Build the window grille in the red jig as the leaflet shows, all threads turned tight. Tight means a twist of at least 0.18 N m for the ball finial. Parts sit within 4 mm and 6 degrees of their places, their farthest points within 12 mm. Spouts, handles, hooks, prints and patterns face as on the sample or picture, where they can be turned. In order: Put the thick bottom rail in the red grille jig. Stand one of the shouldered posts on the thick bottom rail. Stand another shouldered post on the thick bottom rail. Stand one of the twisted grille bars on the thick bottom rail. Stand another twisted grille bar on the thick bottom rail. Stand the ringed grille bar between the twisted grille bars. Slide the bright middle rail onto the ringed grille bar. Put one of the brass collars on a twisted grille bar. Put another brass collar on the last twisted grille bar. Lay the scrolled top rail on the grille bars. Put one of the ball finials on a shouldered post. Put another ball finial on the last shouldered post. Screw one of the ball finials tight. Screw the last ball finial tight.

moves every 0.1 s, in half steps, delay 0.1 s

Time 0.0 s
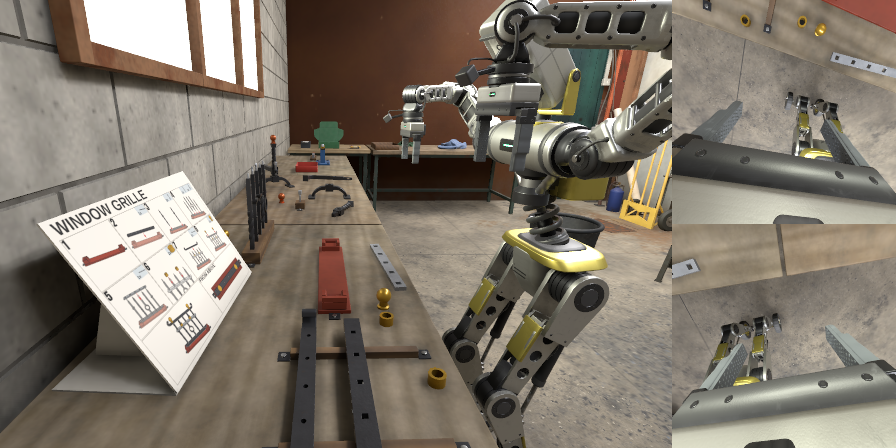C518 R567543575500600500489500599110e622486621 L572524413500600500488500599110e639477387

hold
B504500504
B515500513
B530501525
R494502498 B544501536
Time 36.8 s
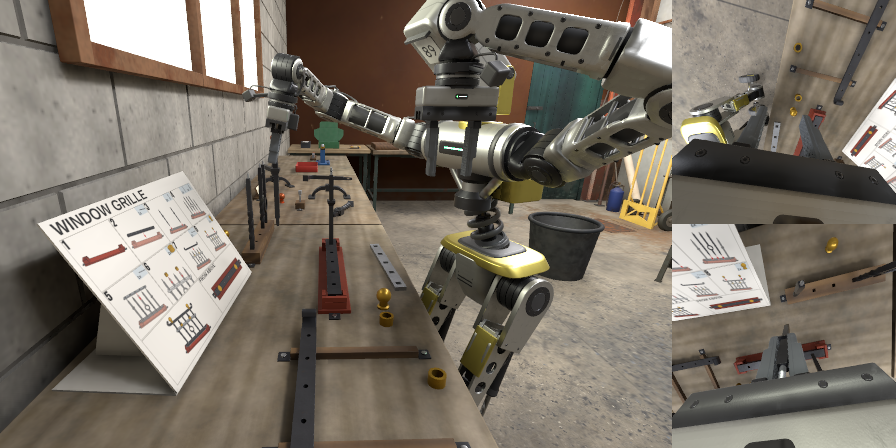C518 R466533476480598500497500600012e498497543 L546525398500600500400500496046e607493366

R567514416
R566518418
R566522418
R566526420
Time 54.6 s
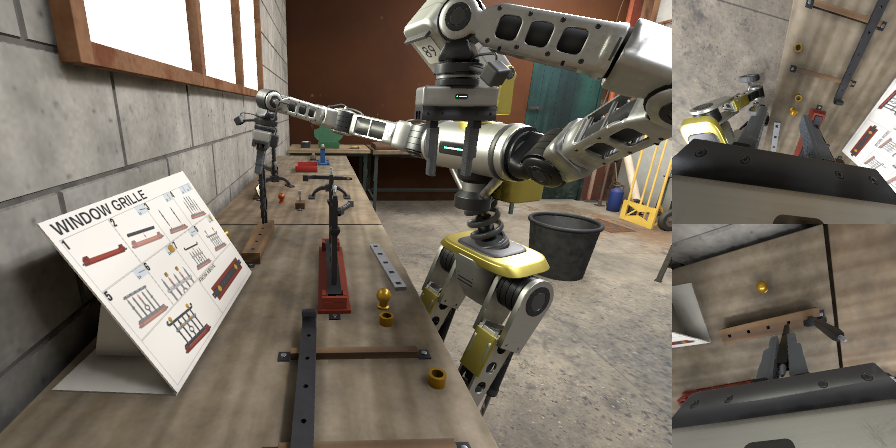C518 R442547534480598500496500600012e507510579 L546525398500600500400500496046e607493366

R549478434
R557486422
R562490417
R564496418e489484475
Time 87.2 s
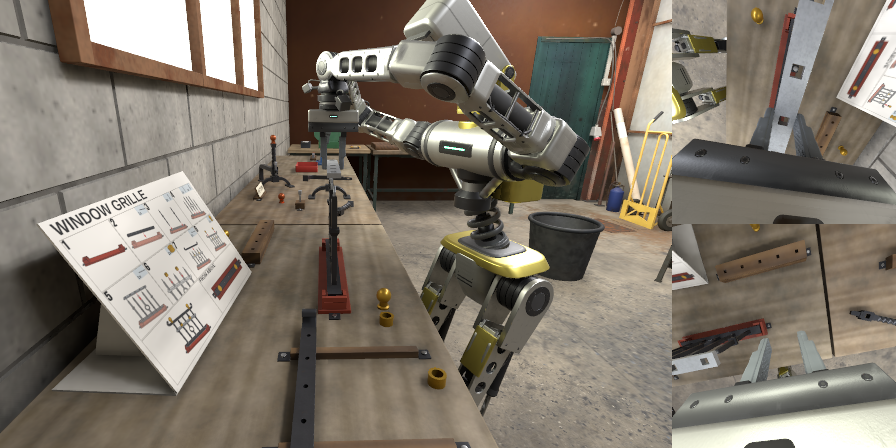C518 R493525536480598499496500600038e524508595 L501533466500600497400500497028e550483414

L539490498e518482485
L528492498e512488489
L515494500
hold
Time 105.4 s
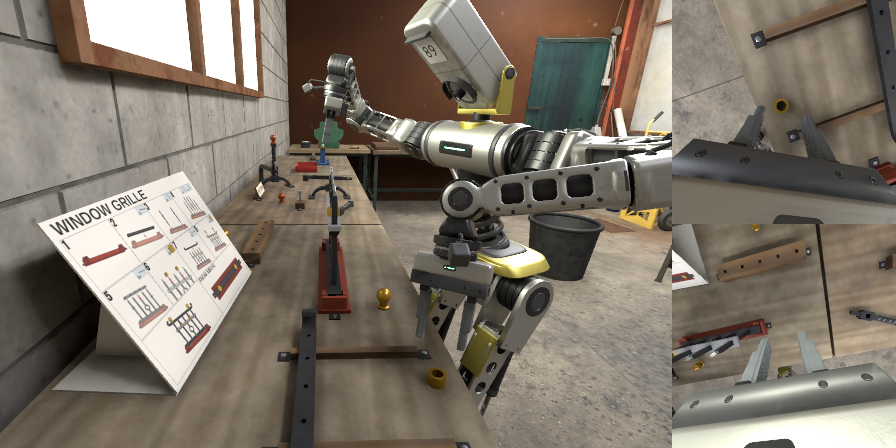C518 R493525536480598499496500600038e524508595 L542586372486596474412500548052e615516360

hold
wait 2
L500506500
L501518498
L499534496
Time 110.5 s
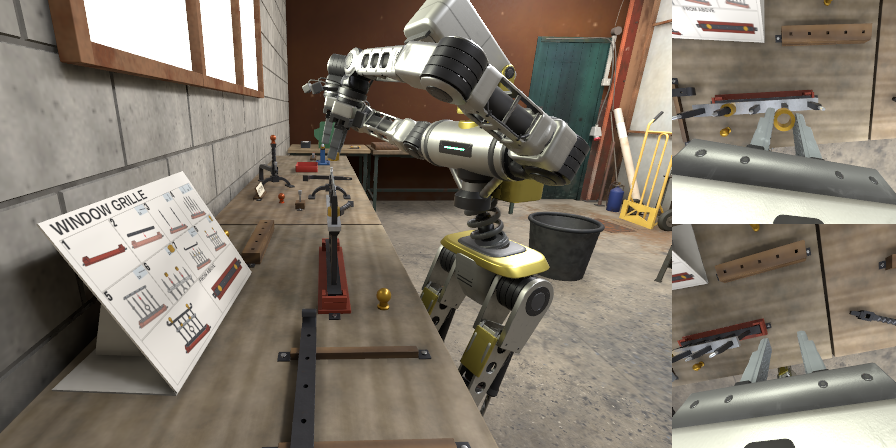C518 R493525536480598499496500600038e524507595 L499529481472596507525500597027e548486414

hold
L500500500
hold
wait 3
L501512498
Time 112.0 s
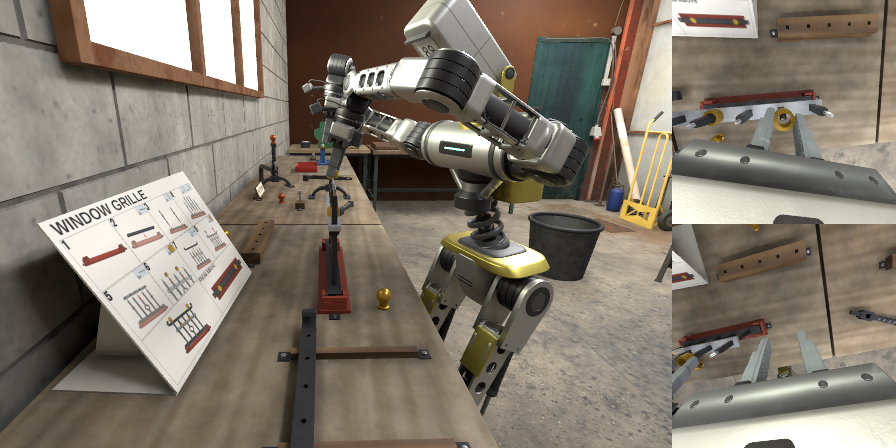C518 R493525536480598499496500600038e524508595 L499541482471596508526500597027e547490413

L500504500
hold
hold
L500508500
L500520500
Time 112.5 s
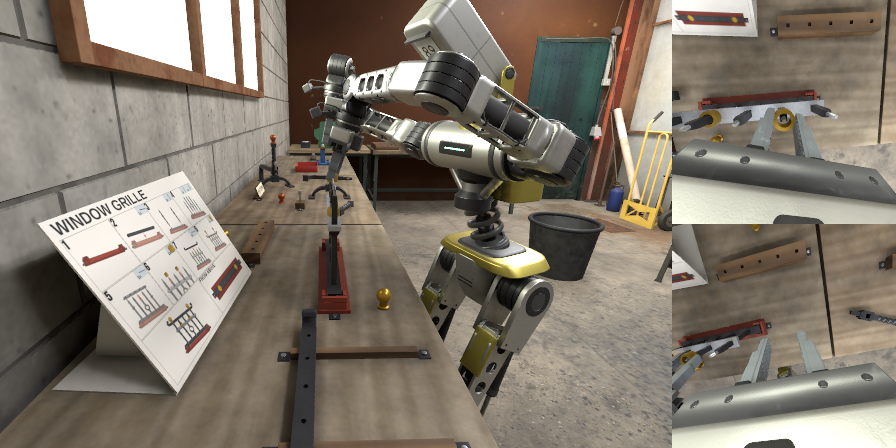C518 R493525536480598499496500600038e524508595 L499543482472596508526500597027e546491413

L500536500
L500546500
L500546500
L502542501
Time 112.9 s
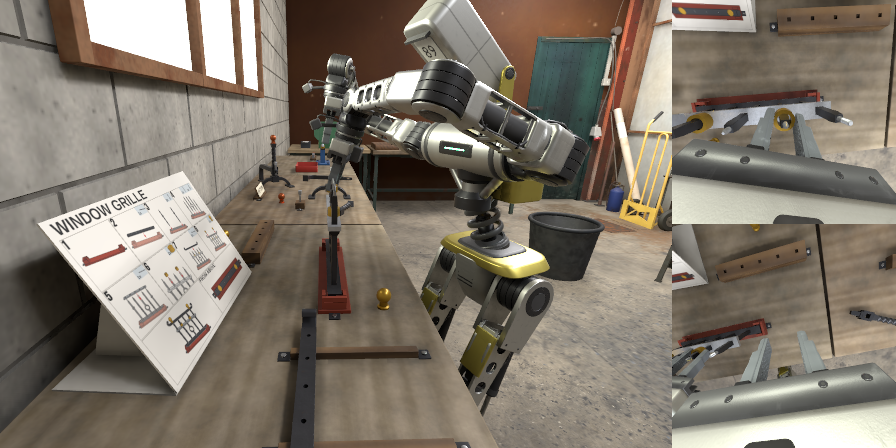C518 R493525536480598499496500600038e524508595 L499551482472596508526500597027e545493412

L500530500
L500520500
L500510500
hold
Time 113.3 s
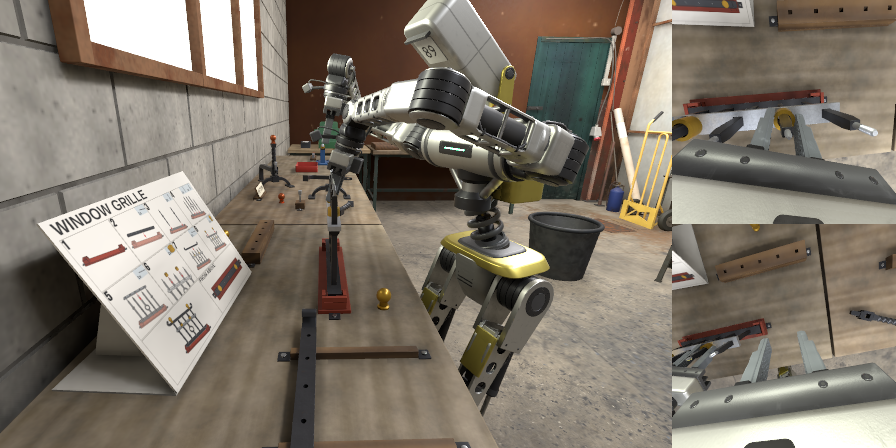C518 R493525536480598499496500600038e524508595 L499556482471595508525500597027e544496412

hold
L500502500
L500500500500500500515
hold
hold
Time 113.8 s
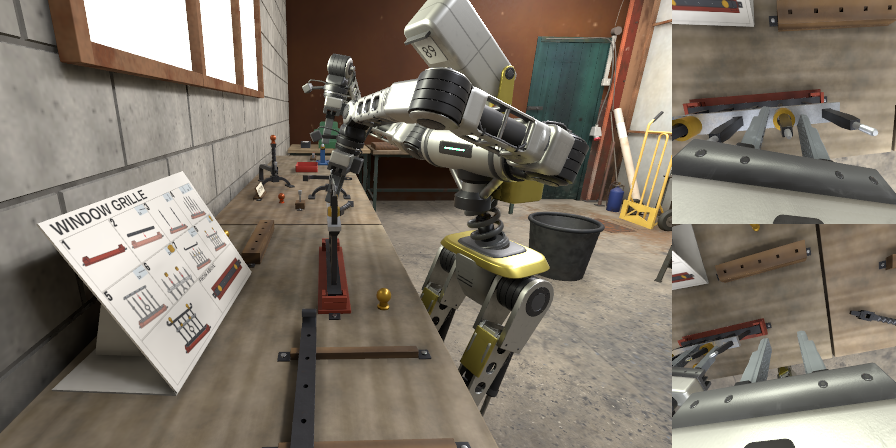C518 R493525536480598499496500600038e524508595 L499556482471595508526500597042e544496412

hold
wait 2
L502488501
L507476498500498500500
L521470492501490498500
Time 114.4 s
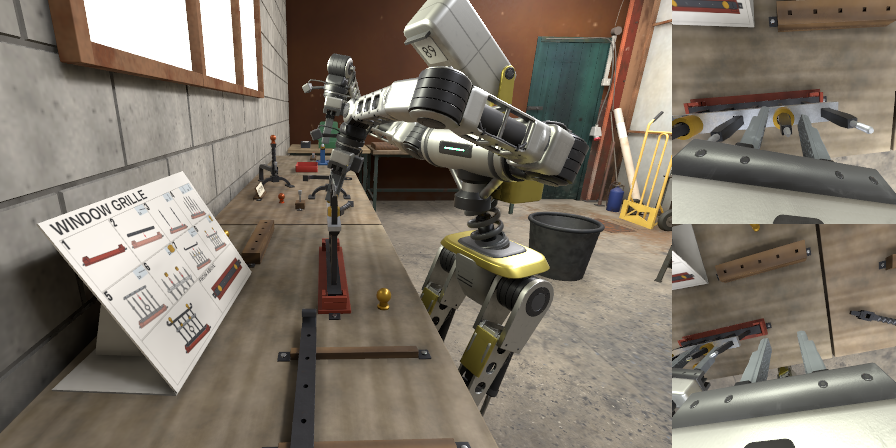C518 R493525536480598499496500600038e524508595 L499554482471595507525500597042e545495412

L538470485501480496500
L553472473504472495500
L557478460504466495500e531468462
L551486445504462495500e536474453
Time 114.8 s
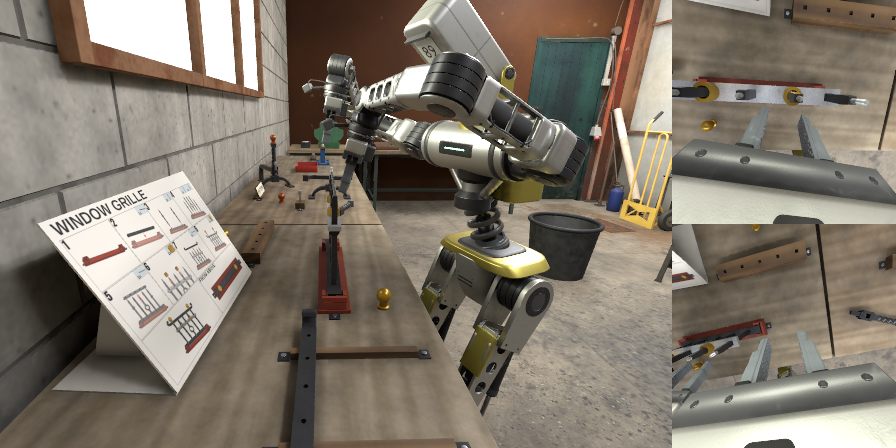C518 R493525536480598499496500600038e524508595 L508549477473596505510498600042e548491409

L545496432504462493500e539486445
L534506421504462493500
L527510410504464493500
L519518403504464495500
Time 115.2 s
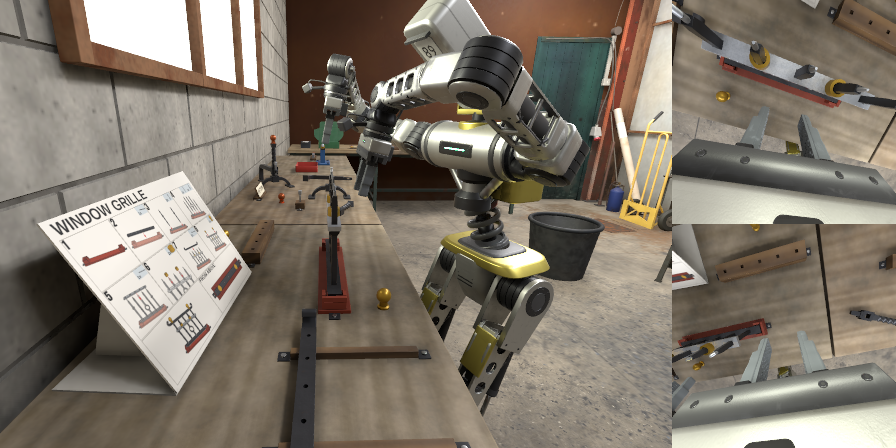C518 R493525536480598499496500600038e524508595 L517548460476597500478494597042e558488393

L512524399504464495500
L506528397504466495500e552522437
L500530395504466495503e553526441
L495532398504468495500e550528449
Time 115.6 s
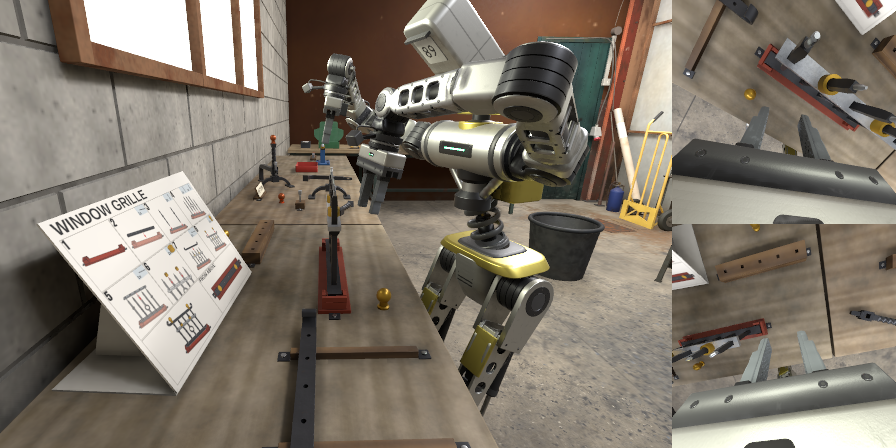C518 R493525536480598499496500600038e524508595 L519553440479598498456492590042e567492382

L491534398502468494503
L486534399502468494500
L484536400504470495500
L482538400504470495500
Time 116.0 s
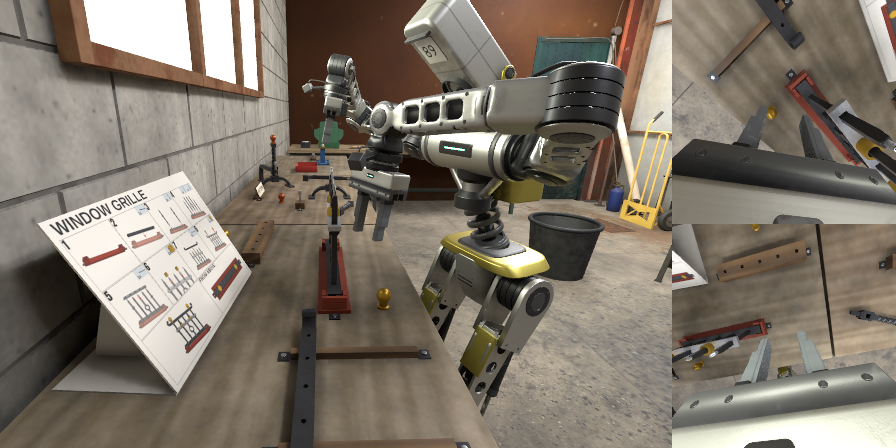C518 R493525536480598499496500600038e524508595 L517561419484599497436492576046e577499372

L477538400503470497504
L474538404501470496500
L472540405501468496500e504518493
L469540406504468495500e497518497
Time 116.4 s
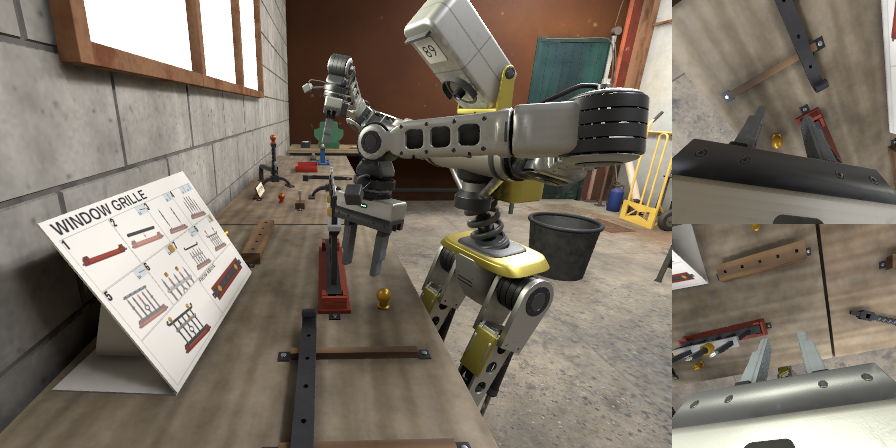C518 R493525536480598499496500600038e524507595 L511570395489599496418493558050e582506367

L467540407504466495504e489520501
L464540411504464495500
L460538416503464497500
L457536425503464497500
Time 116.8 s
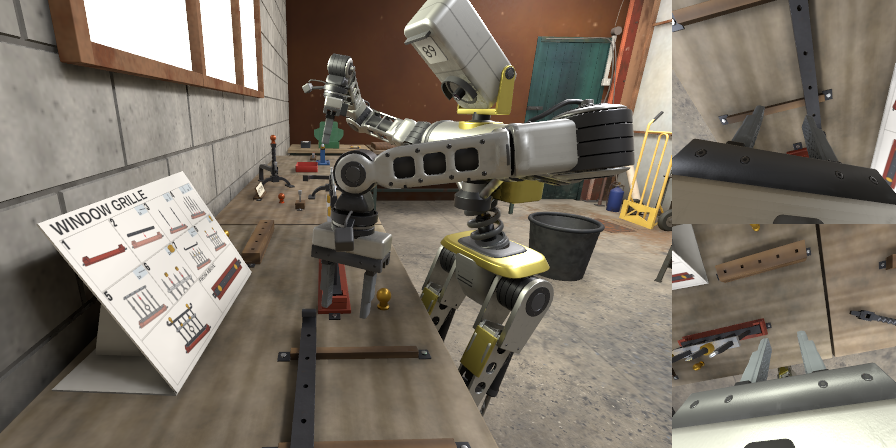C518 R493525536480598499496500600038e524508595 L505578378494600497407495537054e579510367

L458532436504464495500
L457526450504464495500
L457520463503464497500
L463514478501468496500
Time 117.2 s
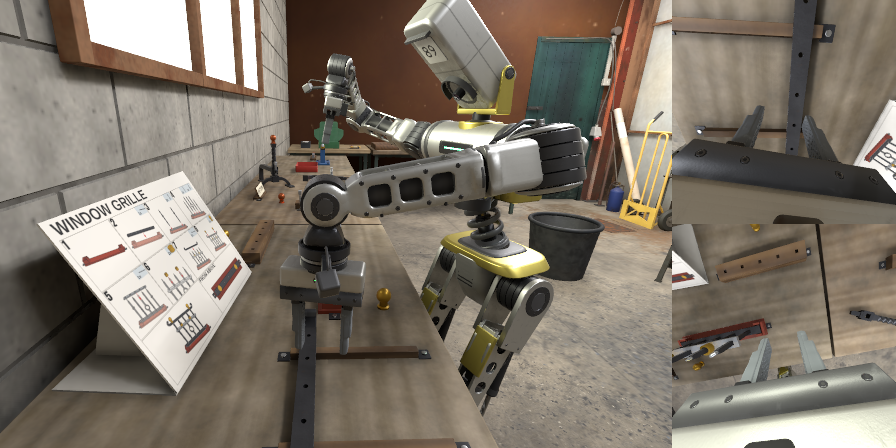C518 R493525536480598499496500600038e524508595 L495585364498600499400498508054e566517374

L471508486501476496500
L483504494501486498500
L494500498
hold
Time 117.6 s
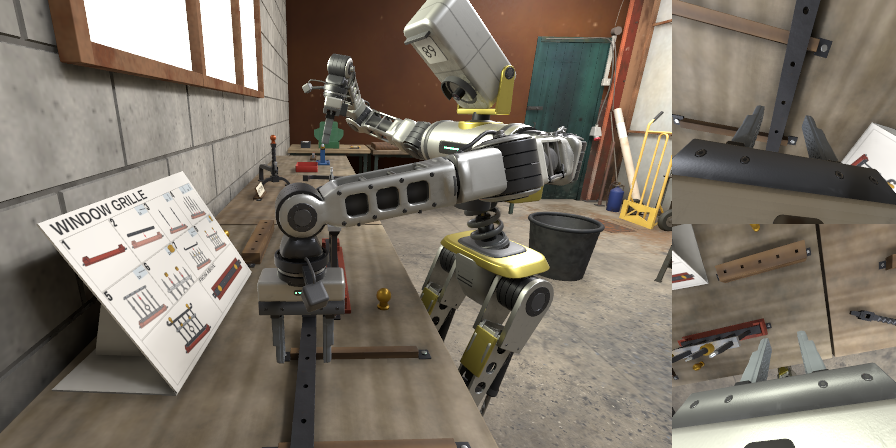C518 R493525536480598499496500600038e524508595 L491586362500600500400500496054e560520379

hold
hold
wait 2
L499500497
hold
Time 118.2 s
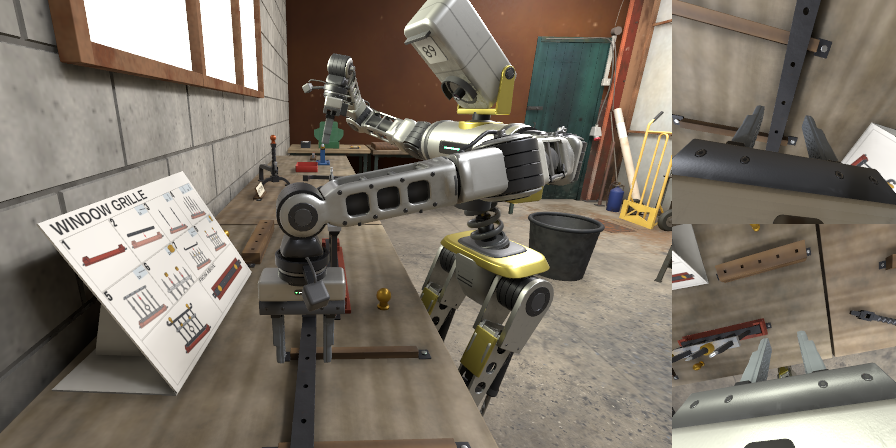C518 R493525536480598499496500600038e524508595 L491586362500600500400500496054e560520379

hold
hold
L500510500
L500520500
L501534498
